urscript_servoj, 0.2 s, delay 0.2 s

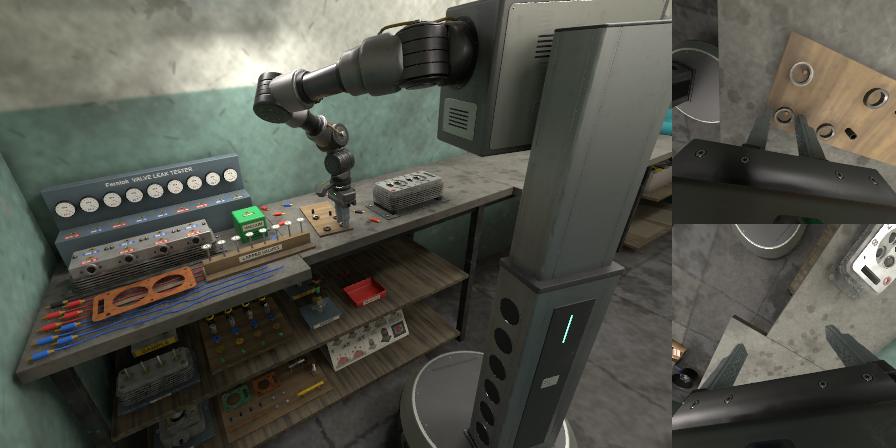R joints 123 35 -127 123 -62 14 -158, 450 -260 1103, 0 0 -100, 48 88 0, 110. L joints 77 49 -119 108 -54 -20 69, 401 353 827, 0 0 -100, 97 26 0, 33. Torso joints 838. Base. Camera -598 596 1341, 87 -19 -45, -24 -97 -6
servoj([2.1471, 0.6081, -2.2105, 2.1522, -1.0813, 0.2412, -2.7640]) # right
rq_move(0) # right
servoj([1.3397, 0.8630, -2.0827, 1.8850, -0.9460, -0.3453, 1.2102]) # left
rq_move(178) # left
set_torso([0.838])
set_base([0.000, 0.000, 0.0000])

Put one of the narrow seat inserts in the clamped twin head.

servoj([1.3394, 0.8615, -2.0811, 1.8767, -0.9459, -0.3320, 1.2050]) # left
rq_move(209) # left
set_base([0.000, 0.000, 0.0001])
